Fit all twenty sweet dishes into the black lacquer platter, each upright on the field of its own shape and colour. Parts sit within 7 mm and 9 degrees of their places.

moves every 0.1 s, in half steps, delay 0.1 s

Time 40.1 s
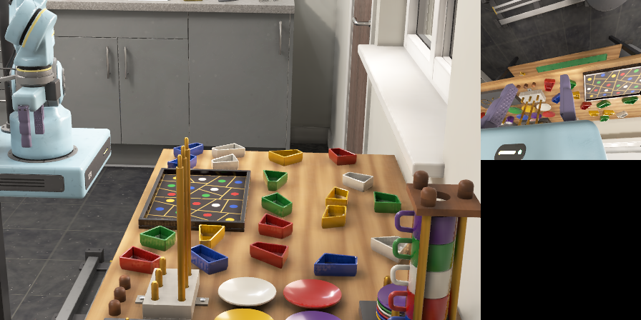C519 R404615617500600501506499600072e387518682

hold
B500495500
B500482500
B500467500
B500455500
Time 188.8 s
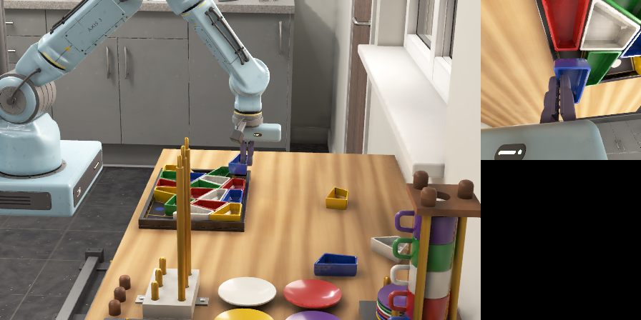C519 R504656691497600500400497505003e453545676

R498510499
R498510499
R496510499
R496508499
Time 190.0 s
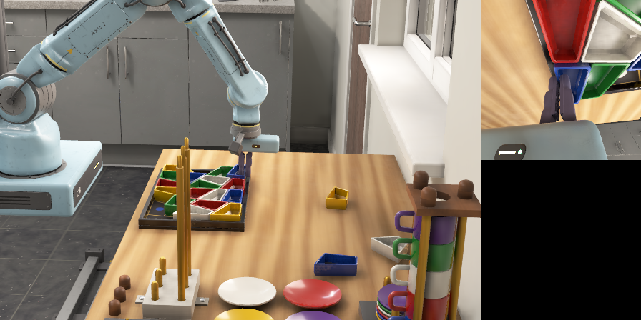C519 R503663690497600500400497504003e456548676

R499504502
R500502500
R500502500500500500510
R500502500500500500507
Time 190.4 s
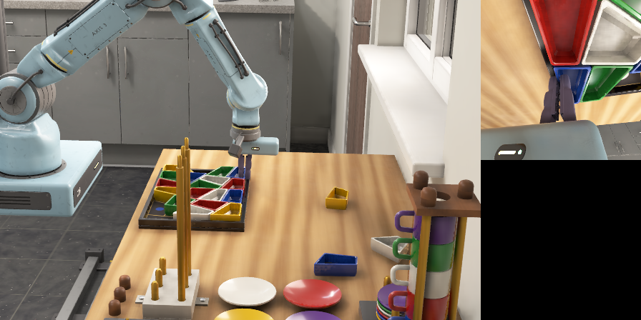C519 R503664690497600500400497504003e457549676

hold
hold
hold
hold
R498484499
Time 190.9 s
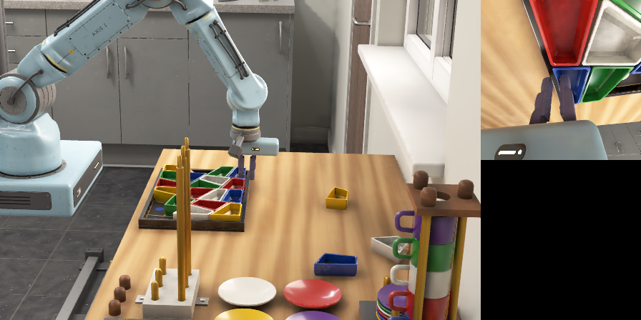C519 R503665690497600500400497504013e457549676

R496468499
R496462499
R498466499
R500472500
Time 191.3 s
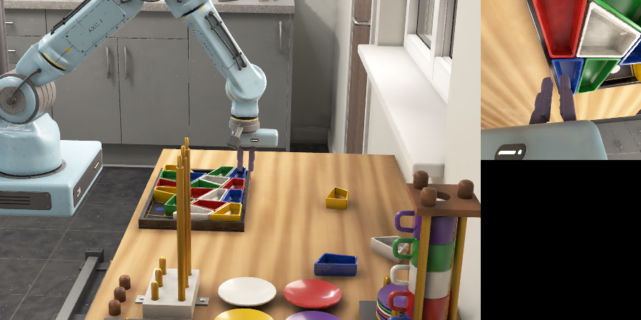C519 R502658690497600500400497504013e454545676

R500482500
R502490501
hold
hold
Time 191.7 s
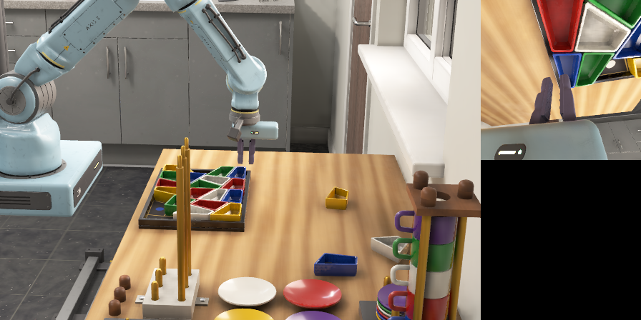C519 R502655690497600500400497504013e451543676

hold
B500498500
B500491500
B500481500
B500470500
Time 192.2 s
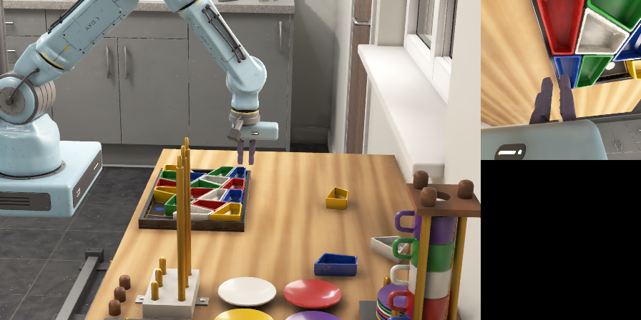C519 R502655688497600500400497504013e451543674

B500461500
B500453500
B500446500
B500441500
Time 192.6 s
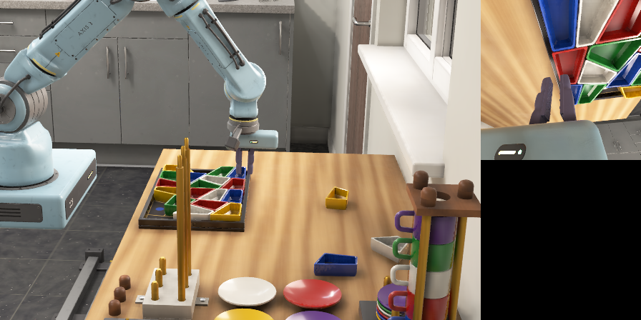C519 R501655670497600500400497504013e450543658

B500437500
B500435500
B500434501
B500436500
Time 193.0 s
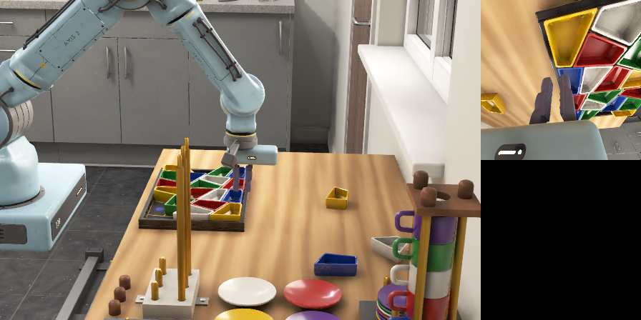C519 R499655639497600500400497504013e448543624

B500438500
B500443500
B500449500
B500456500
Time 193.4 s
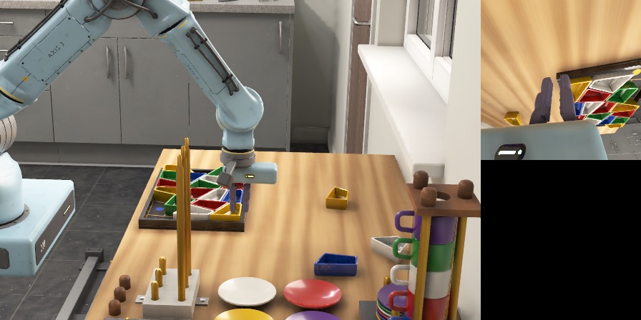C519 R497655616497600500400497504013e447543604

B500464500
B500473500
B500483500
B500493500
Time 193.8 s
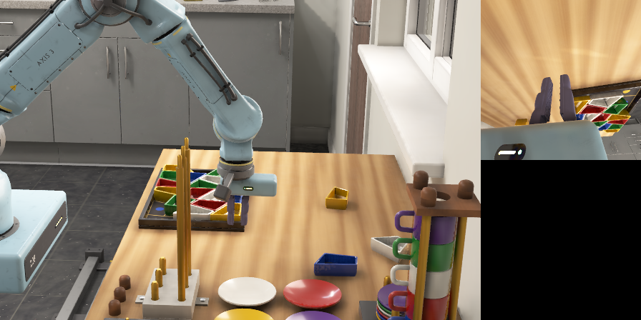C519 R496655601497600500400497504013e446543588

hold
hold
R505500504500506500500 B500499500
R513500506500516500500
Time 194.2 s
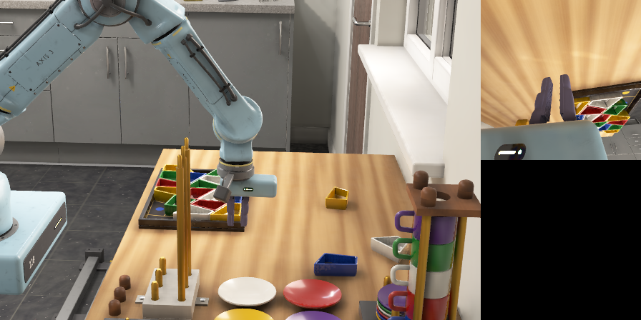C519 R496655601497600500400497504013e446543586

R531502515500536500500
R549504524501558498500
R565506528501578498500
R574506527500594500500
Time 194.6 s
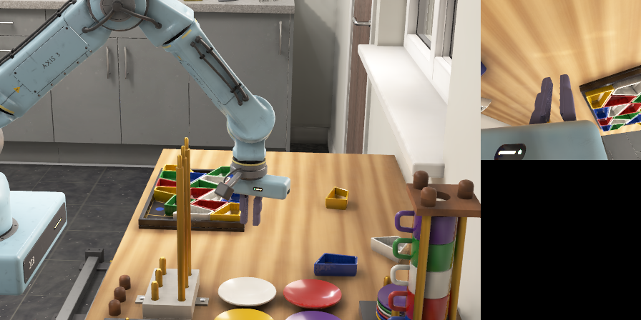C519 R504655605498600501407497537013e449546590

R575506521500600500500
R573506514498600499500
R571506505498602499500
R569508498499600498500
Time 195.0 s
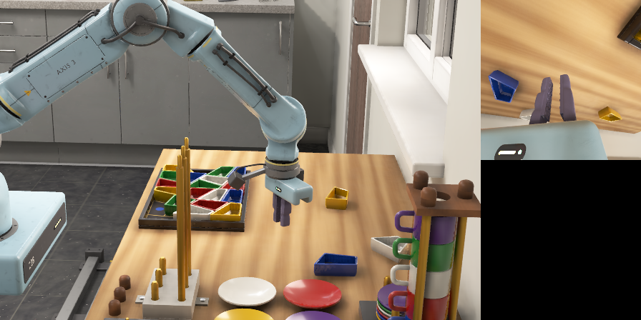C519 R521657609499600502458498591013e456554600

R564506487499600498500
R562506480500602500500
R560504471500602500500
R556502464500600500500
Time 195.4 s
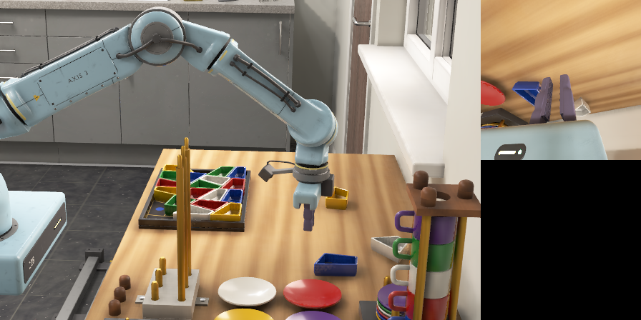C519 R535658606500600501532499595013e463566607

R552500454500600500500
R550502446500600500500
R549506437500600500500
R544508431500598500500
